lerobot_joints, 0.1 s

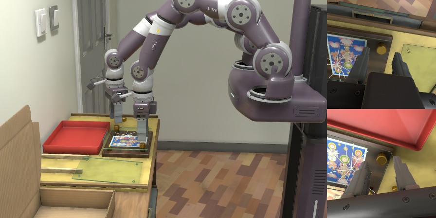R joints -13 54 24 54 0 49 166, 563 -78 89, -1 -1 -100, 45 -89 0, 45. L joints -15 36 28 90 0 26 -166, 448 85 90, -1 0 -100, 3 100 0, 45. Torso joints 752. Base. Camera 338 1366 613, 3 -95 -32, -100 -4 1
{"right_j1.pos": -12.5, "right_j2.pos": 53.7, "right_j3.pos": 24.4, "right_j4.pos": 53.7, "right_j5.pos": -0.3, "right_j6.pos": 48.6, "right_j7.pos": 166.0, "right_grip.pos": 47, "left_j1.pos": -15.1, "left_j2.pos": 36.1, "left_j3.pos": 27.9, "left_j4.pos": 90.1, "left_j5.pos": -0.4, "left_j6.pos": 26.2, "left_j7.pos": -166.0, "left_grip.pos": 48, "t1.pos": 752.5, "forward.pos": 0.0, "left.pos": 0.0, "turn_left.pos": 0.0}

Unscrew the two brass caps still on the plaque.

{"right_j1.pos": -12.5, "right_j2.pos": 55.9, "right_j3.pos": 24.8, "right_j4.pos": 52.7, "right_j5.pos": -0.3, "right_j6.pos": 47.0, "right_j7.pos": 166.0, "right_grip.pos": 36, "left_j1.pos": -15.1, "left_j2.pos": 38.9, "left_j3.pos": 28.5, "left_j4.pos": 88.4, "left_j5.pos": -0.4, "left_j6.pos": 24.6, "left_j7.pos": -166.0, "left_grip.pos": 36, "t1.pos": 752.4, "forward.pos": 0.0, "left.pos": 0.1, "turn_left.pos": 0.0}
